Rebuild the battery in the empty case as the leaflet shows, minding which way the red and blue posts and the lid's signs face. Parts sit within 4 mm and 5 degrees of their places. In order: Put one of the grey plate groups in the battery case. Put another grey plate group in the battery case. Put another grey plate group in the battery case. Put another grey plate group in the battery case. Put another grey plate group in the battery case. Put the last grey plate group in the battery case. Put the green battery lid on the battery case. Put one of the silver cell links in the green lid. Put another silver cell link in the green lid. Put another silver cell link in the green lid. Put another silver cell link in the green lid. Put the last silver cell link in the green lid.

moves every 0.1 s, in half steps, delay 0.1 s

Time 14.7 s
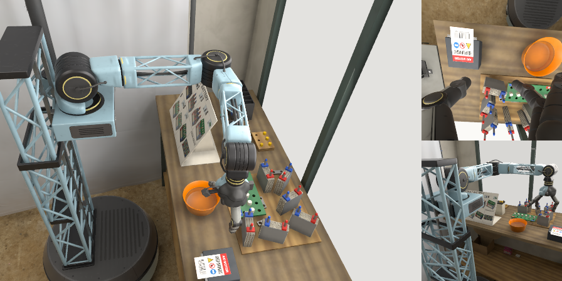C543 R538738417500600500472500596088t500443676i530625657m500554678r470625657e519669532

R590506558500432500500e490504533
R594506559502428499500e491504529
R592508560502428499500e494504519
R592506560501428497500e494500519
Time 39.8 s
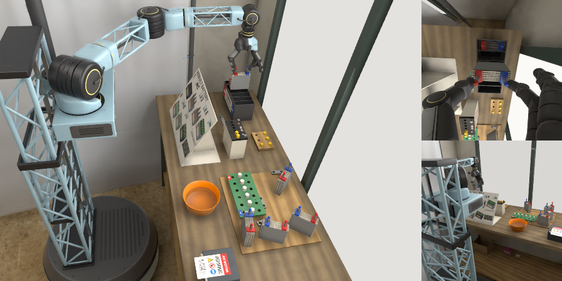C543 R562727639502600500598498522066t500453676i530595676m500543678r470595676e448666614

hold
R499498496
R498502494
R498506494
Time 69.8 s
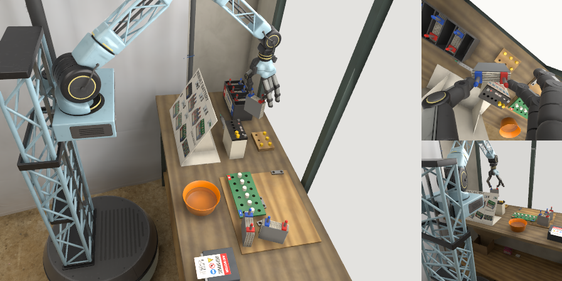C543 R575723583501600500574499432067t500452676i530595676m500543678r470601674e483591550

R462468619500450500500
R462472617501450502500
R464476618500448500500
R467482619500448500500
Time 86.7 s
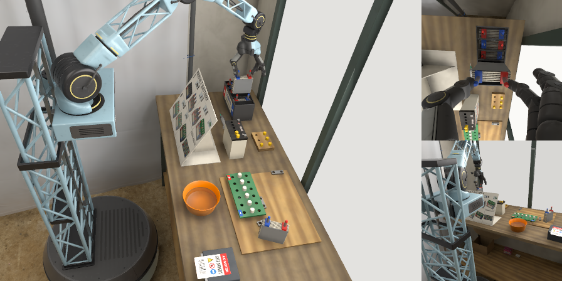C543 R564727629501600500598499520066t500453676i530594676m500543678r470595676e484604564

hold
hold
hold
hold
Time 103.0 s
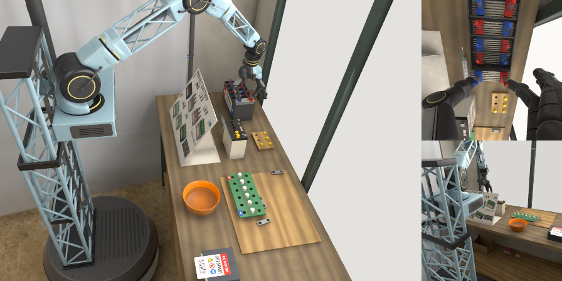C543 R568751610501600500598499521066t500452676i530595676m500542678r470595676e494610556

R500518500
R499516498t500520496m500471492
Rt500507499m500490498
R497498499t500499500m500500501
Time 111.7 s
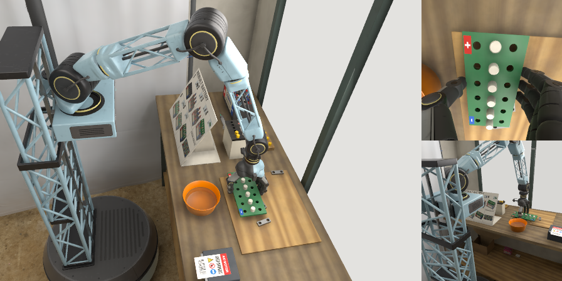C543 R562780479500600500598500521107t500435676i530566678m500566679r470566678e507609479

R500404557
R500400570
R499402578
R500408587
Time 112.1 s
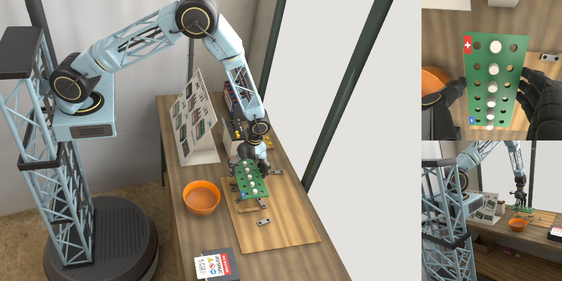C543 R562761490500600500598500521107t500436676i530566678m500566678r470566678e499595487

R499424597
R500442606
R501464616
R501478622
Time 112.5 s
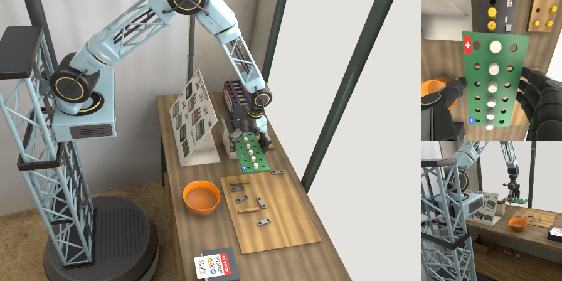C543 R562745510500600500598500521107t500436676i530566678m500566678r470566678e492584499

R499490627
R499494627
R498498625
R500498625
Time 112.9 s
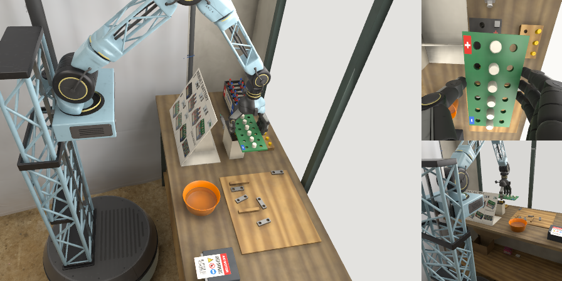C543 R562742537500600500598500521107t500436676i530566678m500566678r470566678e491585514

R501498626
R501500626
R498500625
R498502625e501530565
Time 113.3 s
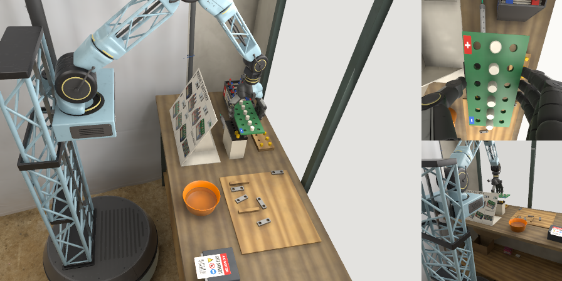C543 R562742564500600500598500521107t500436676i530566678m500566678r470566678e490589530

R498504625e501534565
R501504626e500538568
R499504627e499540570
R499506627e498544568
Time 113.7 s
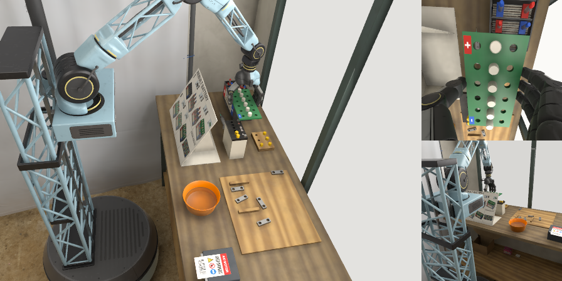C543 R562743590499600500598501521107t500436676i530566678m500566678r470566678e490596544

R500506625
R499508623
R498508619
R498512611
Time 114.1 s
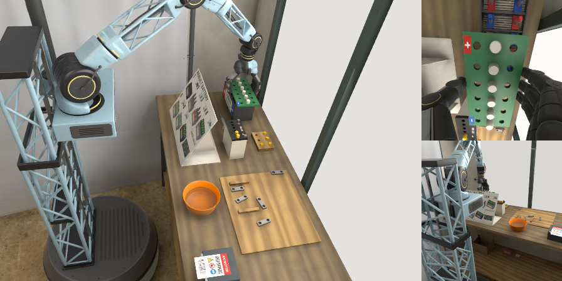C543 R562745617499600500598500521107t500436676i530566678m500566678r470566678e490606559

R501518589
R502524563
R502524531
R500518513
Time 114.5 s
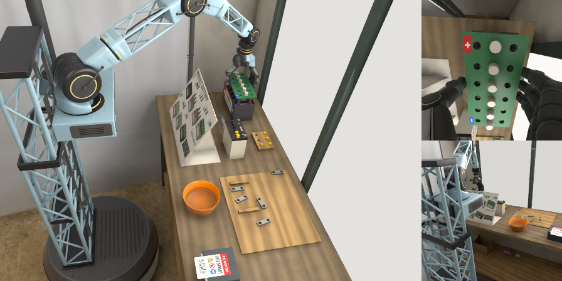C543 R562749636499600500598501521107t500436676i530566678m500566678r470566678e489619570

R500510500
hold
hold
hold
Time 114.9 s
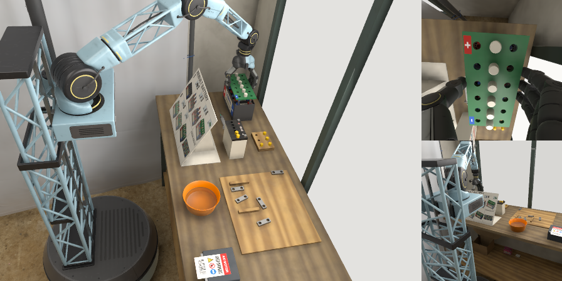C543 R562752638500600500598500521107t500436676i530566678m500566678r470566678e490621571

hold
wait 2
R498500501498500501500
R498504501498498501500
R498510501498498501500
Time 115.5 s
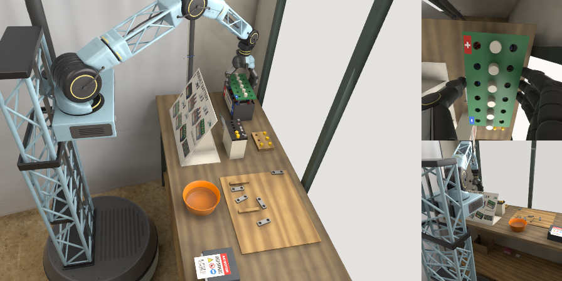C543 R562752638500600500598500521107t500436676i530566678m500566678r470566678e490621571

R499512498
R499514498
R499514498
R500516500
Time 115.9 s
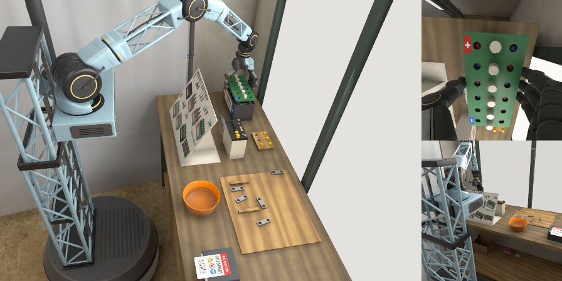C543 R561755638499600499598501522107t500436676i530566678m500566678r470566678e490623572

R500518500
R500518500
R499514498
R497510499
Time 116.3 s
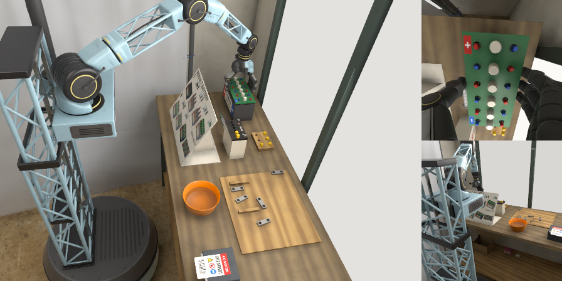C543 R562759638499600499598501522107t500436676i530566678m500566678r470566678e491626573

R497508499
hold
hold
hold
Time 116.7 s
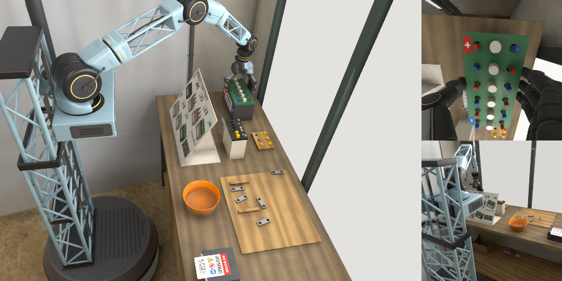C543 R561761638500600499598501522107t500436676i530566678m500566678r470566678e491627573

R500500500t500513501i500494501
Rt500507502i500503501m500498501r500504501
Rt500493504i500523498m500505502r500522499
Rt500480502i500546487m500518501r500545488
Rt500473498i500542486m500521499r500549480
Rt500481498i500532483r500532484
Ri500518488m500508498r500517489
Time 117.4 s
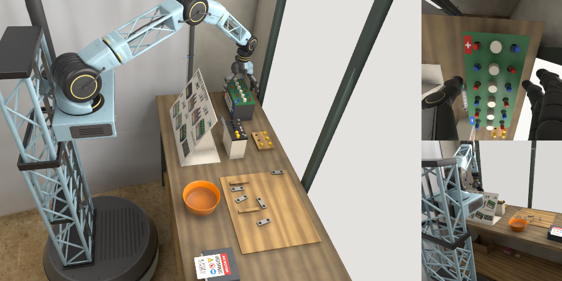C543 R561761638499600499598501522140t500419679i530607670m500583680r470607669e491627573

Rr500507494
Rt500497499
R499498498t500499499i500502498m500498500
R499486498t500503499m500494500
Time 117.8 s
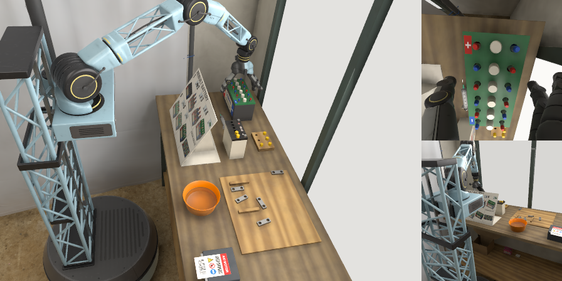C543 R561761638499600499598501522152t500409677i530623658m500590678r470621660e491627573

R501470497t500507499m500491500
R500454494500498500500t500510499m500490500
R499448484500494500500t500510500m500490500
R501454460500488500500t500509500m500490500
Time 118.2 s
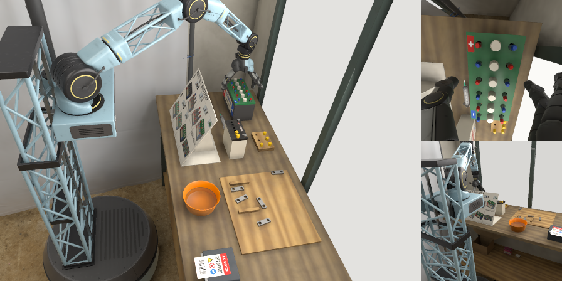C543 R561755637500600499597501522141t500416676i530624657m500580678r470620661e490623572

R502468432501480502500t500507500m500490500
R510480404501470502500t500506500m500489500
R520486384503462501500t500506499m500489500
R526488373503460501500t500507499m500489500
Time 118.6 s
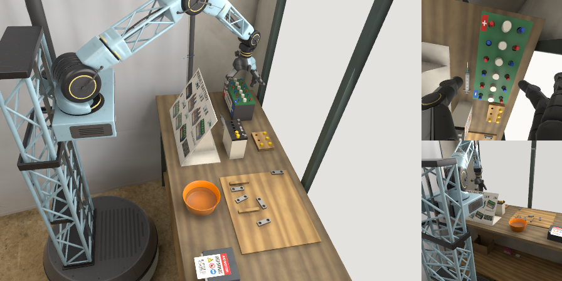C543 R562748624500600500593500536119t500426676i530624657m500568678r470620661e491612562

R532490371503460501500t500508500m500489500
R535492372502460499500t500508500m500488500
R537492373500458500500t500509500m500488499
R542492374501458502500t500509500m500488494
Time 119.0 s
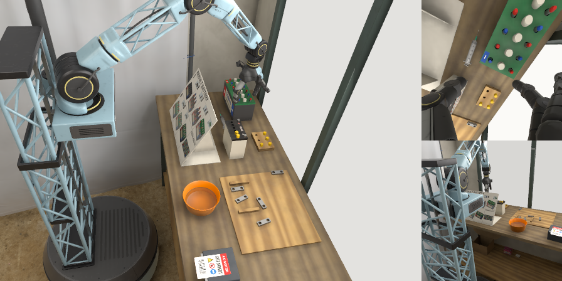C543 R568746598500600502578499562097t500433676i530624657m500554678r470620661e497604543

R547496376503460501500t500509500m500489489e531496399
R549502376502460499500t500509500m500489485e529504399
R549506378502460499500t500510500m500490488
R549518382502460499500t500509498m500490493
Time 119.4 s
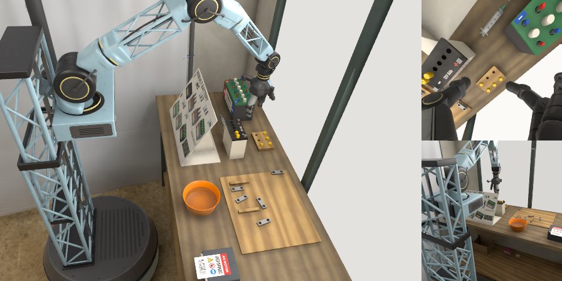C543 R578745571499600503555498583071t500443676i530624657m500538667r470620661e503602522

R547532385502462499500t500510492m500490497
R547550389502464499500t500511488m500490499
R546560393501464497500t500511484m500495499
R545566396501464497500t500510488m500495500
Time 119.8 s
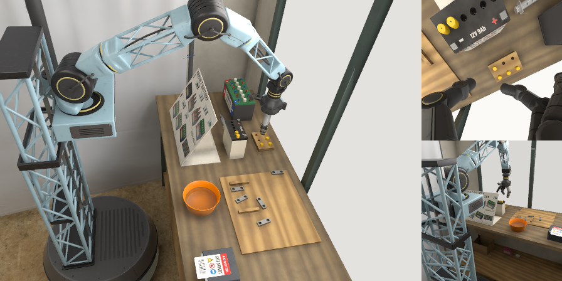C543 R588752547499600504530497595046t500456670i530624657m500526660r470620661e509609504

R542568395501466497500t500509493m500496500
R543566397501466497500t500507498
R542564401501468497500t500506500
R535560416501472497500t500505501
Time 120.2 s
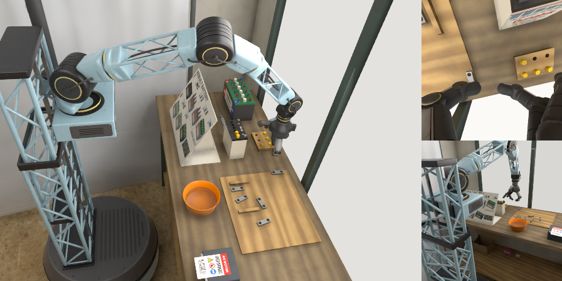C543 R597766524498600504504496600029t500468657i530624657m500520660r470620661e515623488

R526552434501478497500t500506500
R517538458501486497500t500505500
R509524478499494498500t500505500
R502512493499498498500t500501499i500499501m500498499r500504496
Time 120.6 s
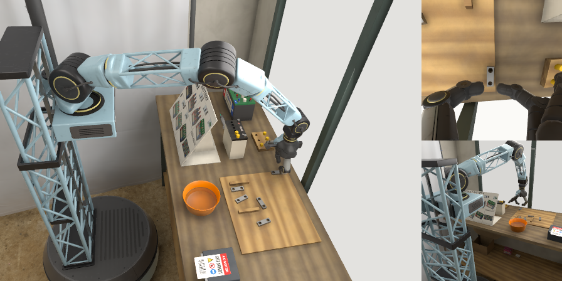C543 R603777510498600505487494599022t500474658i530624657m500520660r470620661e518635479

Rt500503498i500496504m500493497r500502499
Rt500502500i500501500m500501500r500505496
hold
Rm500504502
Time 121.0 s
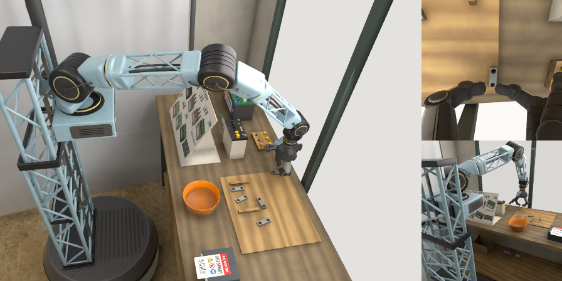C543 R603778509499600505486495599016t500477657i530623658m500516658r470621660e518636478

hold
hold
R501508502
R502518506
R501530508
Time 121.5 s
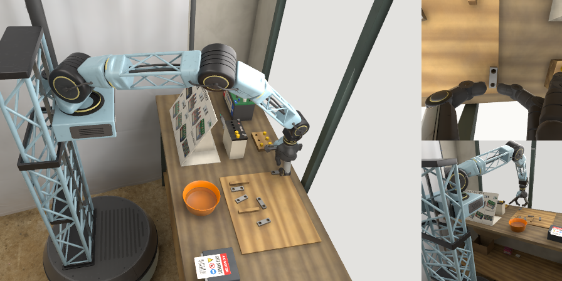C543 R603779509499600505486495599019t500478658i530623658m500520660r470624657e518637479

R500534506
R499530504
R501522502
R500510500
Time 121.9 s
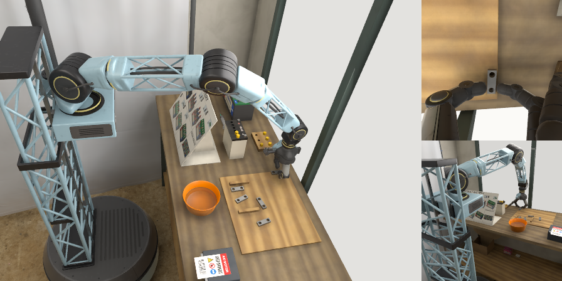C543 R603785510499600505486495599019t500478658i530623658m500520660r470624657e520642480

hold
Rt500502500m500498500
R500500500t500506500m500495500
R500502500
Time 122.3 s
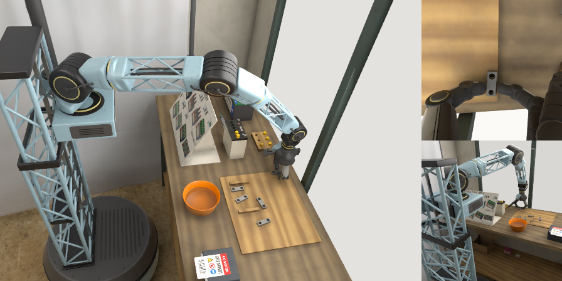C543 R603786510499600505486495599018t500478658i530623658m500520660r470624657e520643480

Rm500495500
Rt500499500m500499500
Rt500500499i500499500m500496498r500498502
Rt500501498i500495504m500495497r500493506
Rt500503498i500493506m500494497
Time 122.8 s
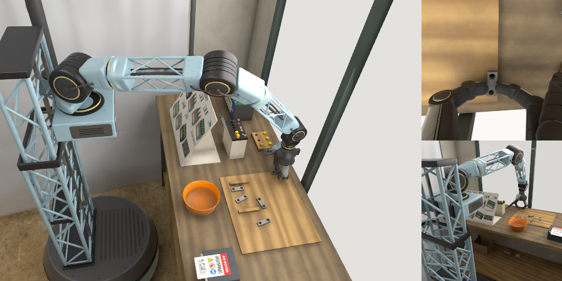C543 R603787510499600505486495599011t500481658i530622659m500516661r470624657e520643480

Ri500495504r500492506
Ri500497502r500492506
Ri500497502r500492506
R500496500i500497502r500492505
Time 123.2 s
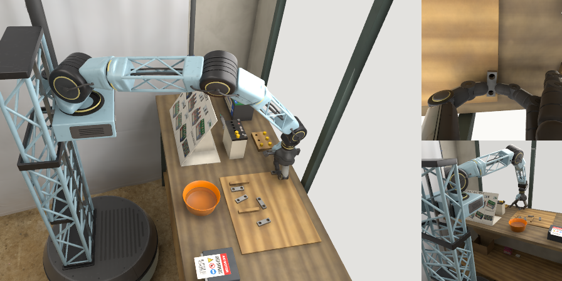C543 R603787510499600505486495599011t500481658i530613666m500516660r470615665e520643480

R500486500i500496503r500494504
R499470504500498500500
R495454523500492500500r500495503
R488444544500486500500i500501499m500495498r500497502
